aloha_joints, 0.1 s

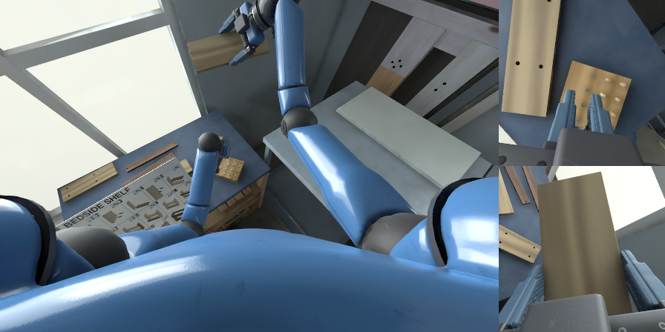R joints -10 64 73 42 -104 -89, 712 40 1371, 25 71 -66, 76 28 59, 90. L joints -14 7 112 -2 -98 1, 524 109 994, 36 -6 -93, -22 -97 -2, 18. Torso joints 770. Base. Head -2 62. Camera 95 -3 1677, 47 -2 -88, -4 -100 0
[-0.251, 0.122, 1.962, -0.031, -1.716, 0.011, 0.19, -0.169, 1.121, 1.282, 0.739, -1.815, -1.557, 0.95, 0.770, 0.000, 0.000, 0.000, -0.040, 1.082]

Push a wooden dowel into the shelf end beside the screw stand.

[-0.330, 0.063, 1.967, -0.025, -1.713, 0.033, 0.19, -0.169, 1.120, 1.286, 0.740, -1.816, -1.555, 0.85, 0.770, 0.000, 0.000, 0.000, -0.039, 1.082]
